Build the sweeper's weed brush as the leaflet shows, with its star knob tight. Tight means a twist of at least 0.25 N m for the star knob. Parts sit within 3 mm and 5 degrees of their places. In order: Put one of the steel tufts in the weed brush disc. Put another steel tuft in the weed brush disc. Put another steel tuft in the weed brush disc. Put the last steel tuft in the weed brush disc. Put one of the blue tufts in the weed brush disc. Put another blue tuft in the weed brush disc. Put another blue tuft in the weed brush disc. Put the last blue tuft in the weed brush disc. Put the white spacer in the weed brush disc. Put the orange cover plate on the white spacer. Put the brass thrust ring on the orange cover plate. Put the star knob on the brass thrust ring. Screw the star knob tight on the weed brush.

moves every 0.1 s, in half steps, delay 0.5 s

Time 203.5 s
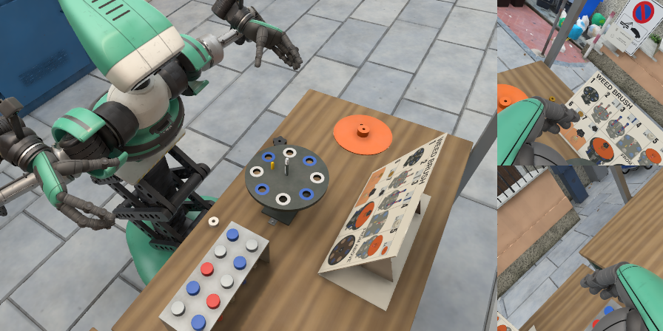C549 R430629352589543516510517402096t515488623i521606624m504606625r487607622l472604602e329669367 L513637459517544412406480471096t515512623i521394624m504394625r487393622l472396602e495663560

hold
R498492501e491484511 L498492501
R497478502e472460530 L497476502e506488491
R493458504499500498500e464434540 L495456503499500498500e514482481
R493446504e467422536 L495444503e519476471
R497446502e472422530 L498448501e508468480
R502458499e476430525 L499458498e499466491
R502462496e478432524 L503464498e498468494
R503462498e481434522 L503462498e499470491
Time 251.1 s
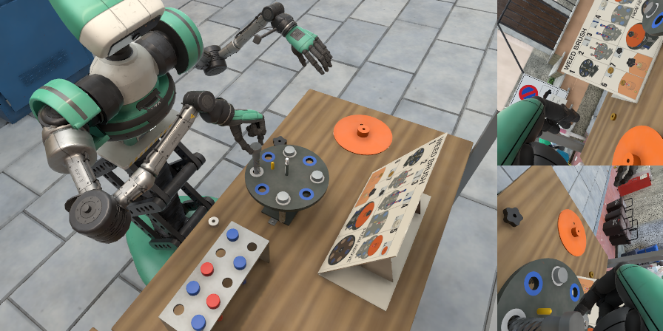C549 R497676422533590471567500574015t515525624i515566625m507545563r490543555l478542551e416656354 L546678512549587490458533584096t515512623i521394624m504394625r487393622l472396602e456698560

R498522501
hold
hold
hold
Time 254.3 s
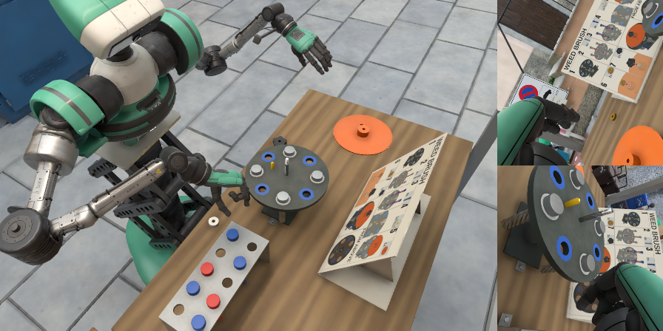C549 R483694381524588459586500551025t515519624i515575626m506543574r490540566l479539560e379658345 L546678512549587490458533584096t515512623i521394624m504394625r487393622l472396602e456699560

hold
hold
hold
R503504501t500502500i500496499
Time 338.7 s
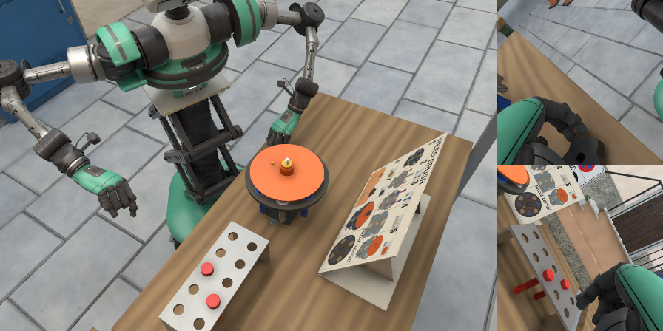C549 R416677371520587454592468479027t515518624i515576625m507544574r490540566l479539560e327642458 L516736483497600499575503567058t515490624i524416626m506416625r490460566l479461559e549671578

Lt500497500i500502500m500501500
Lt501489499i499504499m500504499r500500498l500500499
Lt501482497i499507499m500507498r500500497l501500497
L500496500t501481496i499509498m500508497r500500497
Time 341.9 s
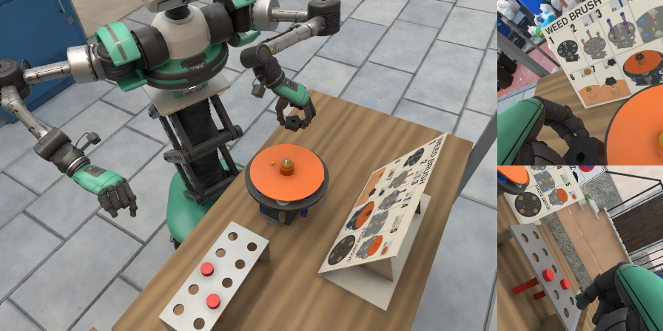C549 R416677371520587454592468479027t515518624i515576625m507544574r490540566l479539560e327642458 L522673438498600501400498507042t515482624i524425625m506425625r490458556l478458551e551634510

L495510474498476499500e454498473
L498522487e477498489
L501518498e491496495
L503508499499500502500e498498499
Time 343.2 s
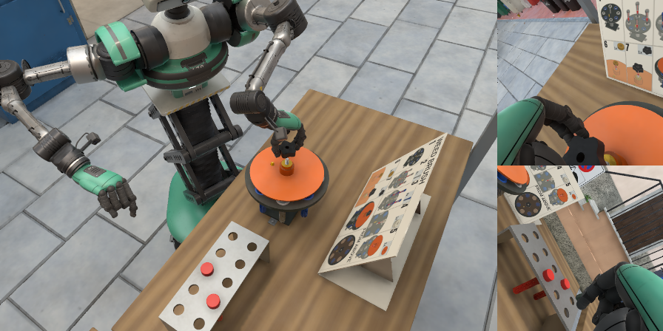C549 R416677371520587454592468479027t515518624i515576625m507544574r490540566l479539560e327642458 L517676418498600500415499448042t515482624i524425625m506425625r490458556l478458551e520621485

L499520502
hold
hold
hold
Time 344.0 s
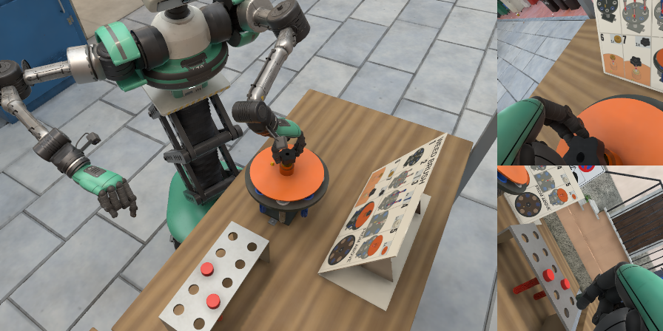C549 R416677371520587454592468479027t515518624i515576625m507544574r490540566l479539560e327642458 L517684419498600500415499448042t515482624i524425625m506425625r490458556l478458551e522624485

L497500501500534500500e512480514
L500500500502554501500
L500500500502580501500
L500500500499600502500
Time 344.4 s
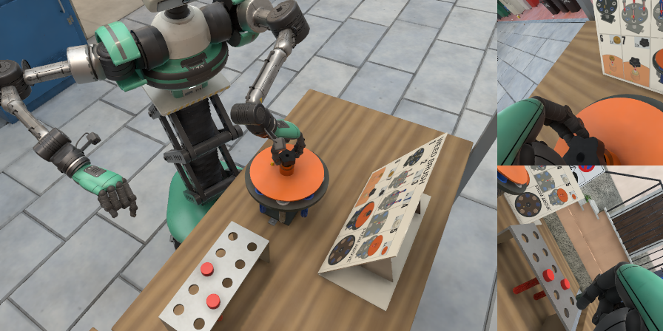C549 R416677371520587454592468479027t515518624i515576625m507544574r490540566l479539560e327642458 L517686418500600500414500449042t515482624i524425625m506425625r490458556l478458551e522624485

L500498500499612502500e568474570
L500498500499614502500
L500498500500614500500e567494579
L500498500497612501500
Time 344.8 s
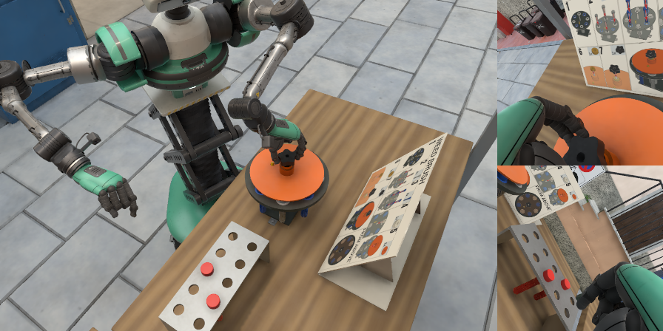C549 R416677371520587454592468479027t515518624i515576625m507544574r490540566l479539560e327642458 L517686419500600500403500474042t516482624i524425625m506425625r490458556l478458551e525621488

L500498500499614502500e561520578
L500498500499612502500
L501498498497606501500
L501498498497600501500
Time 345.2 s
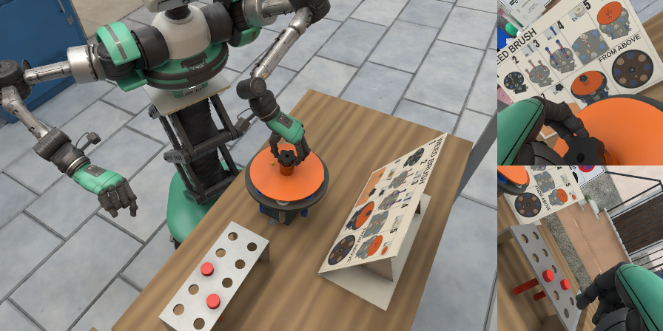C549 R416677371520587454592467479027t515518624i515576625m507544574r490540566l479539560e327642458 L517686419500600500408500539042t515482624i524425625m506425625r490458556l478458551e537617500

L501498498497596501500
L501498498498592499500
L501498498498592499500e512578488
L503500499500598500500
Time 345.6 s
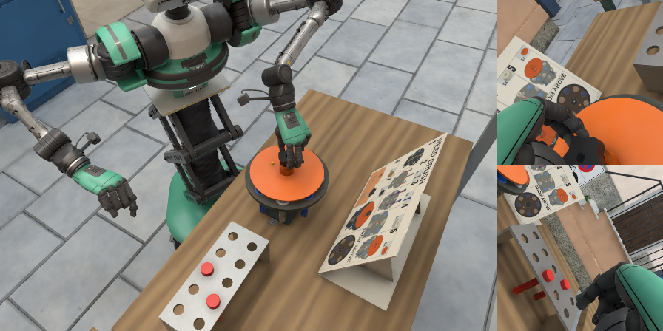C549 R416677371520587454592467479027t515518624i515576625m507544574r490540566l479539560e327642458 L517686419499600501462499592042t515482624i524425625m506425625r490458556l478458551e549620515

L503500499500606500500
L501500498498612499500
L501500498498614499500
R500500500 L500500500500616500500
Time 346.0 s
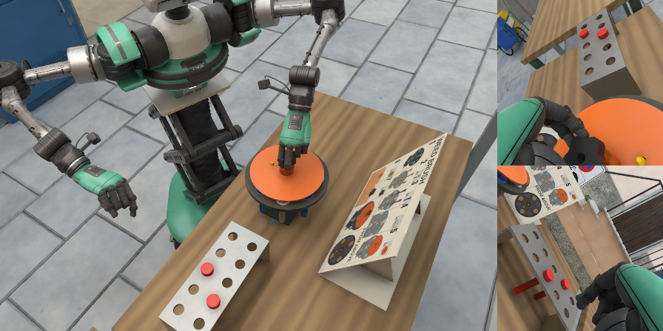C549 R416677371520587454592468479027t515518624i515576625m507544574r490540566l479539560e327642458 L517686418499600500534500594042t516483625i524425625m506426625r490458556l478458551e555630521

L500502500500614500500t498480496m500508498r500499499e414494394
L498500499500596500500
L499500502501572498500
L499500502501542498500t497481496i499512498m500509498
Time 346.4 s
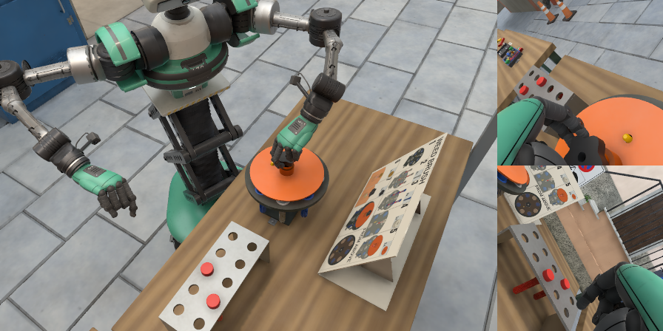C549 R416677371520587454592468479027t515518624i515576625m507544574r490540566l479539560e327642458 L517686418498600500588501548042t517482625i524425625m506426625r490458556l478458551e553643511

hold
hold
hold
L499500502502496497500t499490498i499506499m500505499
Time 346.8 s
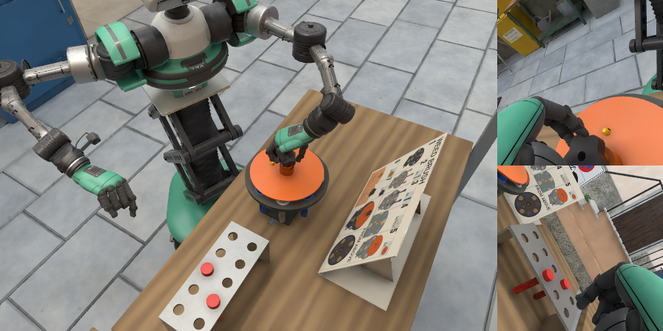C549 R416677371520587454592468479027t515518624i515576625m507544574r490540566l479539560e327642458 L517685418497600500598503480042t517482625i524424626m506425625r490457556l478458551e538644493

L499500502502492497500t501500500i500499500m500501500
L501498503501484498500t501501500m500499500
L501498503500472500500t501501500i500498500m500498500
L502500501500452500500t501501500i500498500m500498500e550498546
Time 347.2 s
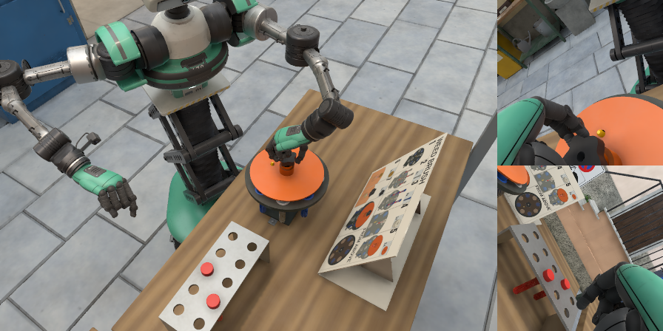C549 R416677371520587454592468479027t515518624i515576625m507544574r490540566l479539560e327642458 L517685418497600500595502468042t516482624i524424626m506425625r490457556l478458551e533644488

L502500501500434500500t500502500i500497500m500497500
L502498501500414500500t500505500i500496500m500495500r500501504l500501502
L500496500502398501500t499504500m500496500l501502505e567492591
L500496500502390501500t499502500m500498500r500502507l500501504
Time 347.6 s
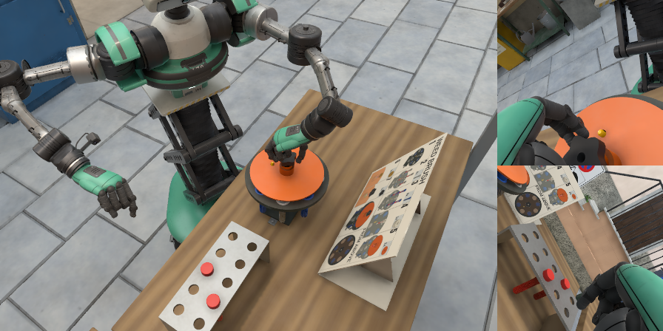C549 R416677371520587454592468479027t515518624i515576625m507544574r490540566l479539560e327642458 L517685418499600501596501474045t515484625i524423626m506424626r490457556l478458551e535644489

L500496500499390502500
L499496502497394501500r500499503l500500502e531458569
L497498501499398502500r500500502
L497498501499402502500r500500502
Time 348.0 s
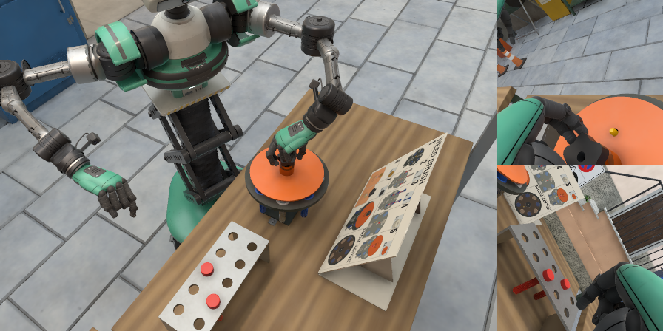C549 R416677371520587454592467479027t515518624i515576625m507544574r490540566l479539560e327642458 L517686418499600501599501515051t516486625i524420626m506420626r490458557l478459552e546644501

L498496499500404500500r500501502l500500502
L498496499502402501500e482442492
L498498499502398501500
L498500499502394501500l501500501
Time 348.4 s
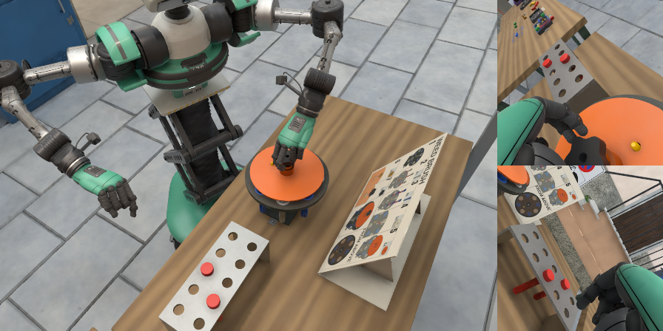C549 R416677371520587454592468479027t515518624i515576625m507544574r490540566l479539560e327642458 L517685418499600501562500578055t515488625i524418626m506418626r490459563l478460556e555638517

L498500499501392498500e457466440
L498498499501390498500l501501501
L500498500501388498500e436476420
L499500502503388499500
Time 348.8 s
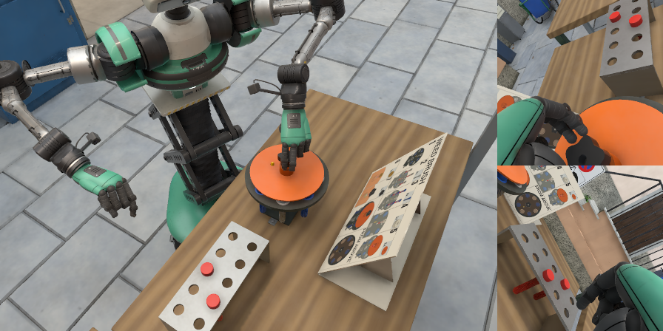C549 R416677371520587454592468479027t515518624i515576625m507544574r490540566l479539560e327642458 L517685418498600500492499600055t515488625i524418626m506418626r490460566l478460559e554628520

L499500502503388499500
L499500502503388499500e431516424
L499502502502388501500
L499502502502396501500e433524440
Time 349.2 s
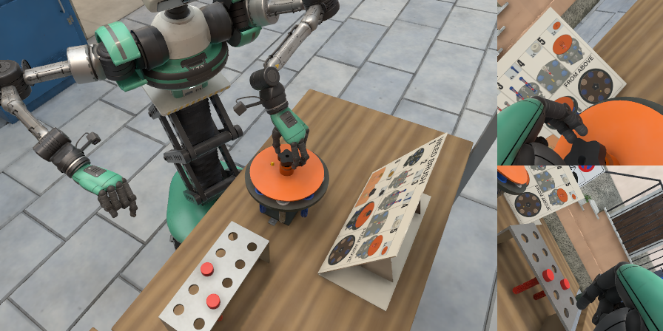C549 R416677371520587454592468479027t515518624i515576625m507544574r490540566l479539560e327642458 L517685418499600499434500575055t515488625i524418626m506418626r490460566l479461559e546621510

L498504503503416499500
L499500502503442499500
L499498502500472500500
hold
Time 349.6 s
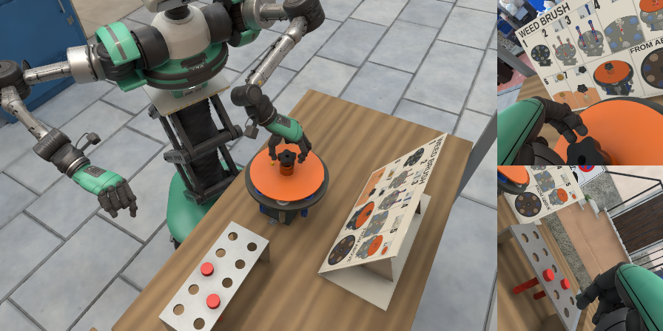C549 R416677371520587454592468479027t515518624i515576625m507544574r490540566l479539560e327642458 L517685418500600499400500499055t515488625i524418626m506418626r490460566l479461560e534621495

L499500502500500500500
hold
hold
hold
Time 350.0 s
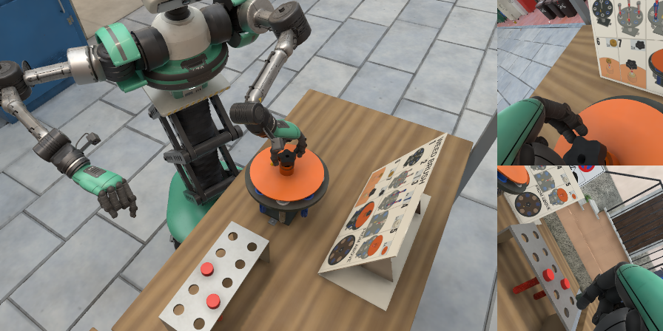C549 R416677371520587454592468479027t515518624i515576625m507544574r490540566l479539560e327642458 L517685418501600500413501452055t515488625i524418626m506418626r490460566l479461560e523625485

hold
L501500503500504500500t500495500i500505500m500505500
L501500503501506503500
L502498501501512503500t500495500i500505500m500506500
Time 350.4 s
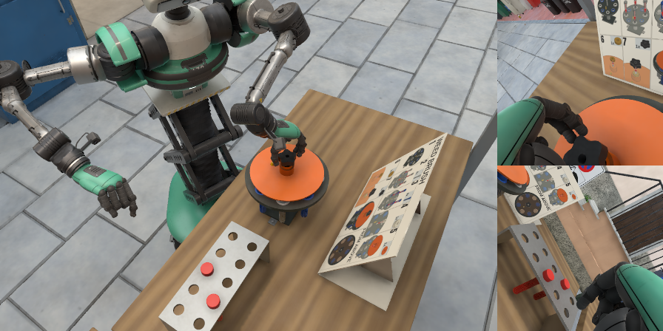C549 R416677371520587454592468479027t515518624i515576625m507544574r490540566l479539560e327642458 L517685418501600499415500448055t515488625i524418626m506418626r490460566l479461560e523626485

L500498500500518500500t500496500i500506500m500506500
L500498500500532500500t500501500m500506500
L498498499500546500500t500496499i499502499m500502499
L498498499499566502500t500488498i499504499m500505498r500500498l500500498
L498498499500582500500t501481496i499507498m500507497r500500497e544472544
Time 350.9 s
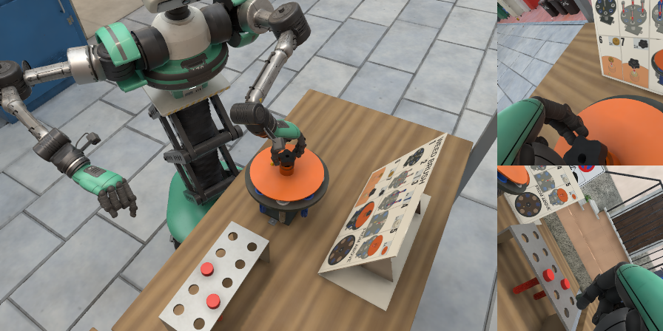C549 R416677371520587454592468479027t515518624i515576625m507544574r490540566l479539560e327642458 L517685419500600500413500450048t515485625i524422626m506422626r490460566l479461560e523626485

L498496499500598500500t500482497i499509499m500509497r500500497l501500497
L498496499500610500500t501482496i499511498m500511497r500500497
L498496499497616501500t501482497r500500497l501499497e572494579
L500496500497618501500r500500497
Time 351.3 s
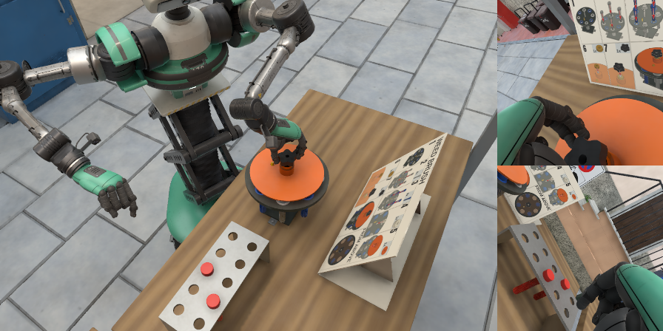C549 R416677371520587454592468479027t515518624i515576625m507544574r490540566l479539560e327642458 L517685419500600500405500468045t516485625i524425626m506425626r490460566l479461560e527624488

L498496499499616502500r500500497l500500498e564514584
L498496499499616502500r500499497l500500498
L498496499497612501500
L500496500497606501500e533534547
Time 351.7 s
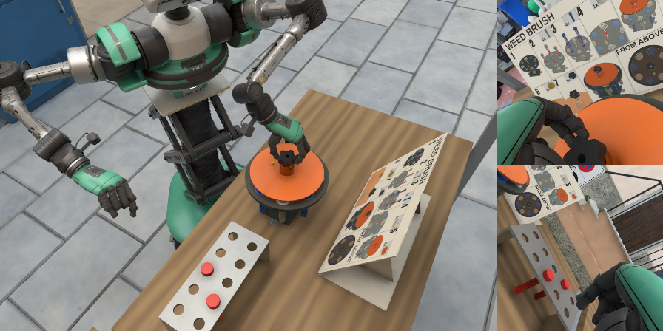C549 R416677371520587454592467479027t515518624i515576625m507544574r490540566l479539560e327642458 L517686419499600501405499531042t515482624i524425625m505425625r490460562l479461557e537620498

L500496500497600501500r499499498l500499498
L500496500497596501500
L500498500497596501500
L502498501498598499500t500481496r500498499l500499499
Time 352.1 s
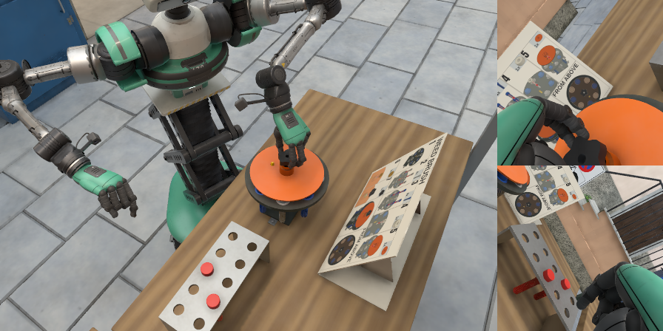C549 R416677371520587454592468479027t515518624i515576625m507544574r490540566l479539560e327642458 L517686418499600502457498590042t515482624i524425625m505425625r490460559l479460554e550623514

L502498501498602499500
L502500501498608499500
L501500503498614499500
L501500503498618499500e439516403
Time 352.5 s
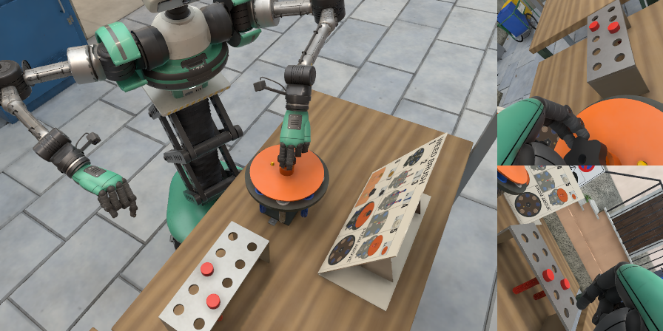C549 R416677371520587454592468479027t515518624i515576625m507544574r490540566l479539560e327642458 L517685418499600501525499597042t515482624i524425625m505425625r490458556l479459552e555631520

L501502503500616500500
L501500503500598500500
L501500503501576498500
L501500503501546498500
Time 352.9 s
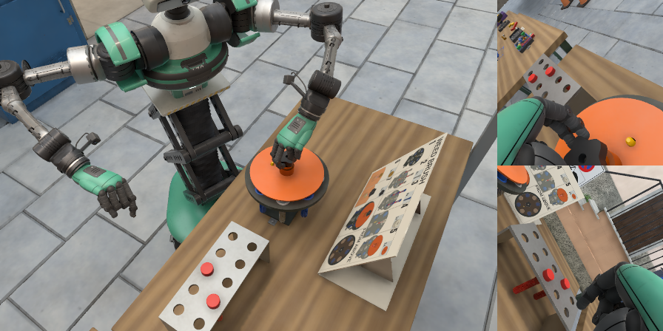C549 R416677371520587454592468479027t515518624i515576625m507544574r490540566l479539560e327642458 L517685418499600501581500559042t516482624i524425625m505425625r490457556l478458551e553641512

hold
L501500503
hold
hold
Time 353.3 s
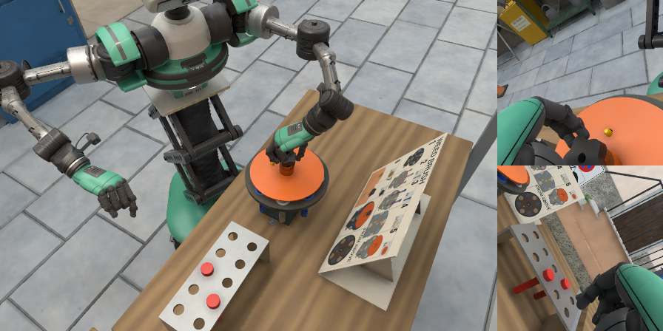C549 R416677371520587454592468479027t515518624i515576625m507544574r490540566l479539560e327642458 L517685418498600499599501487042t516482624i524425625m505425626r490457556l478458551e540644494

L501500503501496498500t500490499i499505500m501506499
L501500503501492498500t500499500i500501500m500501500
L502500501500482500500t500501500i500499500m500499500
L502500501500472500500t501501500i500498500m500498500e529498526
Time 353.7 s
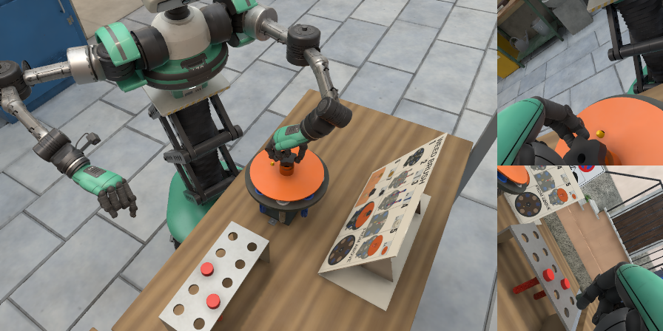C549 R416677371520587454592468479027t515518624i515576625m507544574r490540566l479539560e327642458 L517685418499600500595501468042t515482624i524425625m505425626r490457556l478458551e534643489

L500500500500452500500t501501500i500498500m500498500
L501498498500434500500t501502500i500497500m500498500
L500500500499414502500t501505500i500495500m500495500r500501502l500501501e568498577
L502496501499398502500t501504500i499497500r500502506l501502505
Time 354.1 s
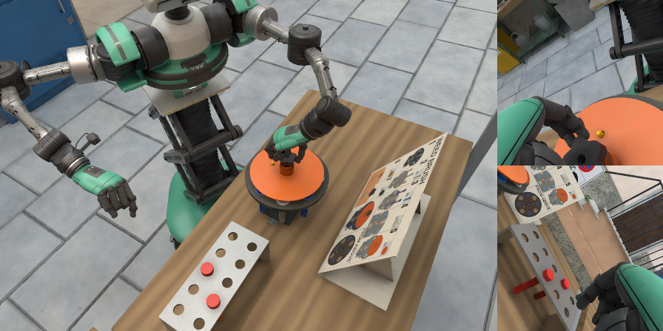C549 R416677371520587454592468479027t515518624i515576625m507544574r490540566l479539560e327642458 L517685418500600500595500470043t514483624i524425625m506424626r490457556l478458551e535643489

L502496501499390502500i499498500m501498499r500501504l500501504
L500496500499390502500r500503504l501501506e543470581
L498496499499394502500r500502504
L497496501499398502500l501501504
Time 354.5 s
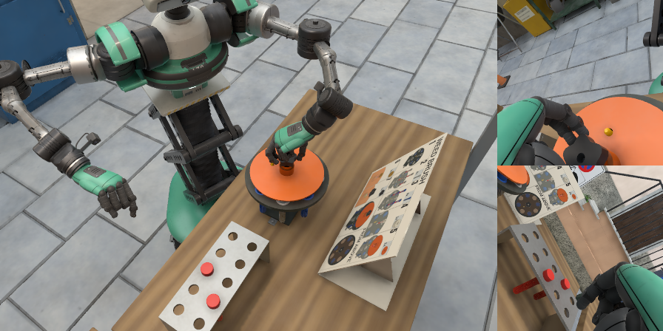C549 R416677371520587454592468479027t515518624i515576625m507544574r490540566l479539560e327642458 L517685418500600501600500500048t514485624i524422625m505422626r490457556l478458551e542644497

L496496500499402502500r500500502l500500502
L496498500499404502500r500500502e492444509
L498498499500402500500
L498498499502398501500r500499501
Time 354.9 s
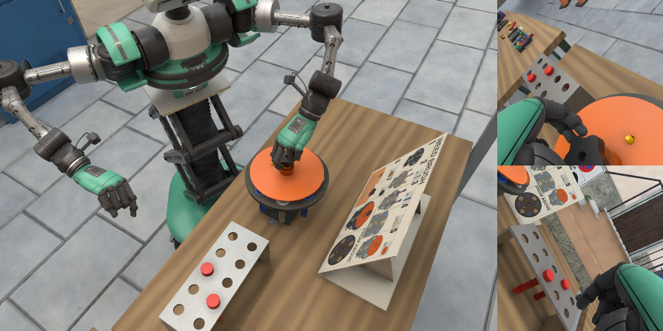C549 R416677371520587454592468479027t515518624i515576625m507544574r490540566l479539560e327642458 L517685418500600501569499572055t515489624i523418625m506418625r490460562l479461557e554640514

L498500499502394501500r500499501e464460451
L499498497500392500500
L501498498501390498500e445468428
L500500500503388499500
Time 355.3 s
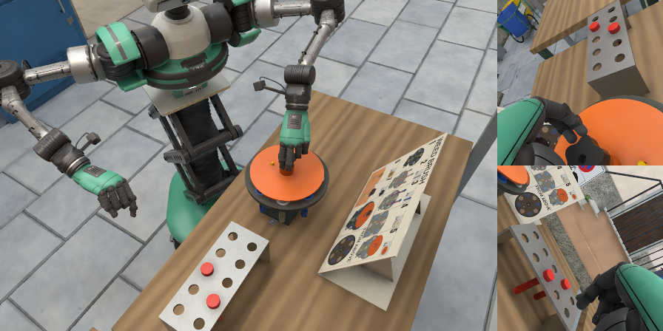C549 R416677371520587454592468479027t515518624i515576625m507544574r490540566l479539560e327642458 L517685418499600501509500600055t515489624i523418625m506418625r490461565l479461559e555631520

L499500502503388499500e432490418
L499500502503388499500
L499502502503388499500e430512426
L499504502503388499500
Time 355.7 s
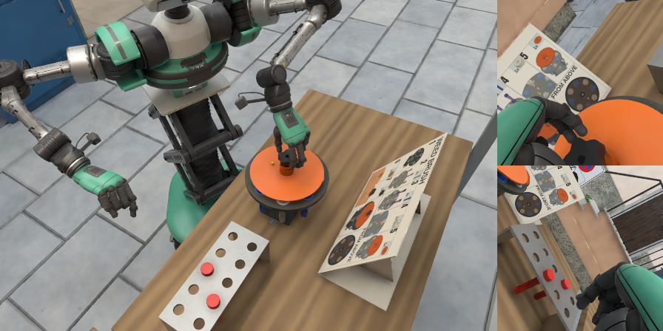C549 R416677371520587454592468479027t515518624i515576625m507544574r490540566l479539560e327642458 L517685418498600500441499581055t515489624i523418625m506418625r490460566l479461560e549622513

L498502503503398499500
L498500503502416501500
L498500503502442501500e465516472
L499500502502470501500
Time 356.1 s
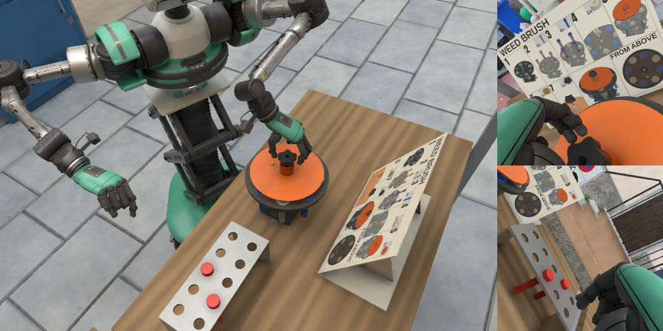C549 R416677371520587454592468479027t515518624i515576625m507544574r490540566l479539560e327642458 L517685418499600499402499518055t515489624i523418625m506418625r490460566l479461560e537620498

hold
hold
hold
hold
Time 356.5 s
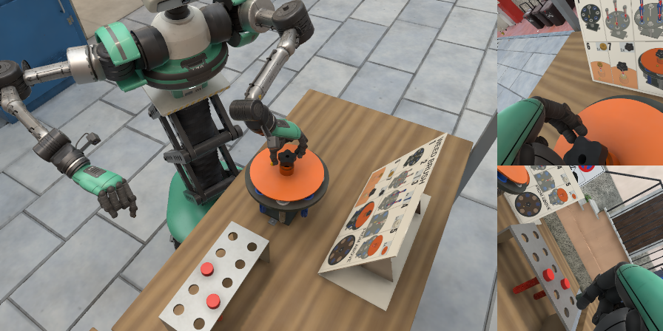C549 R416677371520587454592468479027t515518624i515576625m507544574r490540566l479539560e327642458 L517685419500600499411500455055t515489624i523418625m506418625r490460566l479461560e526625487

L500502500498504499500t500497500i500502500m500502500
L500502500498508499500t500495500i500505500m500505500
L500500500500514500500t500495500
L500498500500520500500t500495500i500505500m500505500
L501498498500530500500t500496500i500505500m500504500
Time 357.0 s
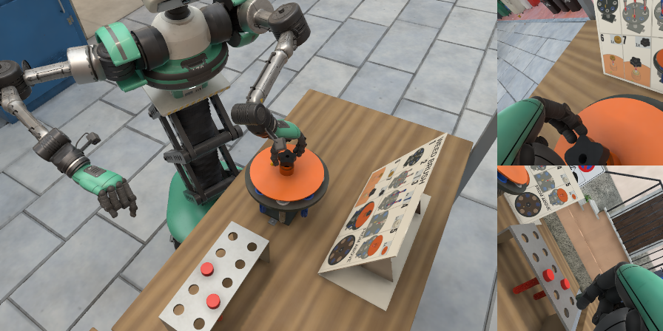C549 R416677371520587454592468479027t515518624i515576625m507544574r490540566l479539560e327642458 L517685419500600500415500448055t515489624i523418625m506418625r490460566l479461560e523626485

L500498500500544500500t500501500i500501500m500499500
L500498500500564500500t500494499i500503499m500502499r500500499l500500499
L500498500500582500500t500486498i500506499m500506499r500500497l500500497e545472545
L499498497499600502500t501481497i499509499m500509498l501500497
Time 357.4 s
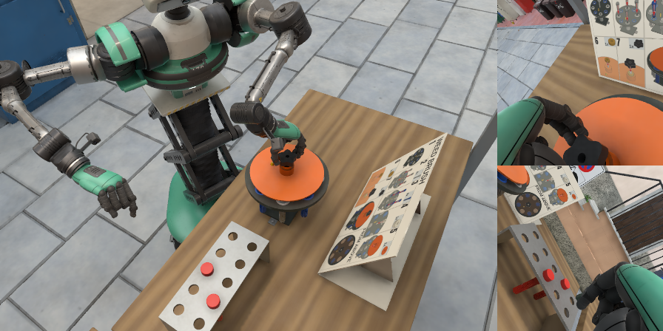C549 R416677371520587454592468479027t515518624i515576625m507544574r490540566l479539560e327642458 L517686419500600500411500454046t515485624i523423625m506423625r490460566l479461560e524626485

L501496498499610502500i499509499r500500497
L500496500497616501500t502481496i499511498m500510497r500500497l501499498e572496579
L500498500497616501500m500510498r500500497l501499498
L498498499497618501500r500500497l500500498e562516581
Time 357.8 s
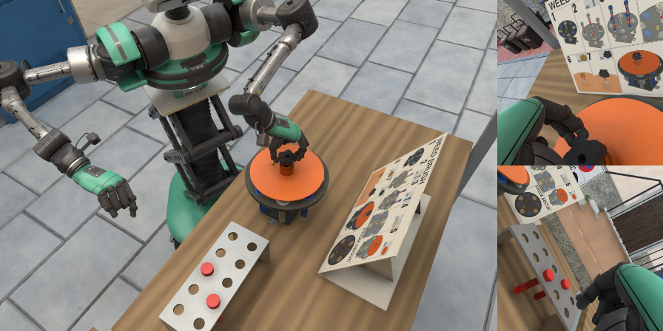C549 R416677371520587454592468479027t515518624i515576625m507544574r490540566l479539560e327642458 L517686418500600500401500487044t515483624i524424625m506424625r490460566l478461559e529623489

L498496499499616502500m500509498r500500497l500500498
L498496499498610499500
L500498500497602501500r500499498l500499498
L500498500497598501500
